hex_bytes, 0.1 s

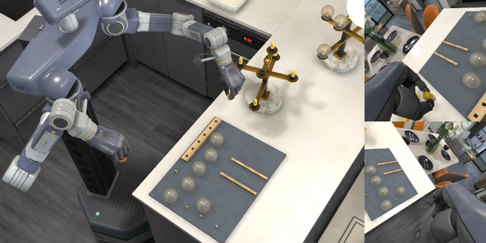R -296 1204 776, 0 100 0, 99 0 -16, 24, tips 15 20 125, 15 74 126, 6 44 75, -10 40 66, -21 40 59. L 80 1403 1153, 0 100 0, -53 0 85, 3, tips 15 -34 124, 16 -59 125, 7 -45 63, -10 -42 56, -22 -42 51. Base. Camera 1614, -6 80 59, 100 8 0

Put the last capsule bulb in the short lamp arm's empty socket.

800800800800800800C0780080080080080080080080080080080080080080080072B7DE73A7FE80576BFFF800800800800800800800800800800800800800800800800800800
